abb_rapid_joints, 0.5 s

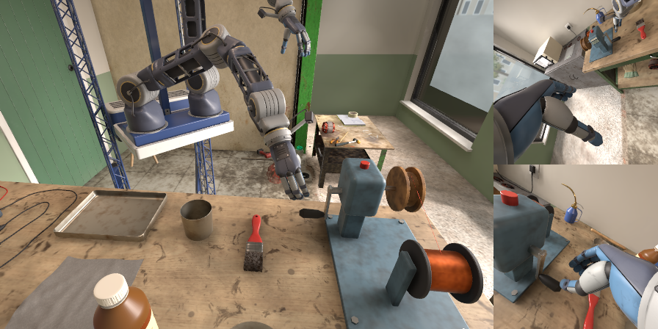R joints -42 63 -55 76 57 22 31, 909 -9 137, 31 30 -90, 72 -69 2, 26, tips 13 20 105, 18 58 105, 3 59 105, -10 59 102. L joints 30 -7 -13 115 31 48 -59, 528 339 370, 0 0 -100, -100 0 0, 81, tips 13 10 103, 18 -89 104, 3 -89 105, -11 -90 102. Torso joints 618. Camera 1207 -401 484, -68 52 -51, 62 79 -1
T_ROB_R: MoveAbsJ [-41.8,62.9,-54.5,76.0,56.6,22.2,31.5], vmax, fine, tool0;
T_ROB_R: g_MoveTo 25.7;
T_ROB_R: Set_thumb [12.5,20.1,104.6];
T_ROB_R: Set_index [17.6,58.0,105.4];
T_ROB_R: Set_middle [3.4,58.9,105.4];
T_ROB_R: Set_ring [-10.5,59.0,102.4];
T_ROB_L: MoveAbsJ [29.6,-7.3,-13.3,114.7,31.1,48.3,-59.2], vmax, fine, tool0;
T_ROB_L: g_MoveTo 80.6;
T_ROB_L: Set_thumb [12.6,10.3,103.3];
T_ROB_L: Set_index [17.8,-89.0,104.3];
T_ROB_L: Set_middle [3.4,-89.5,105.3];
T_ROB_L: Set_ring [-10.6,-90.1,102.1];
Set_torso [618.2];

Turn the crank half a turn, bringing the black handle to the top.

T_ROB_R: MoveAbsJ [-40.2,73.5,-52.7,68.7,57.6,20.4,38.6], vmax, fine, tool0;
T_ROB_R: g_MoveTo 26.1;
T_ROB_R: Set_thumb [12.6,19.3,104.7];
T_ROB_R: Set_index [17.6,58.3,105.4];
T_ROB_R: Set_middle [3.4,58.8,105.5];
T_ROB_R: Set_ring [-10.5,58.9,102.4];
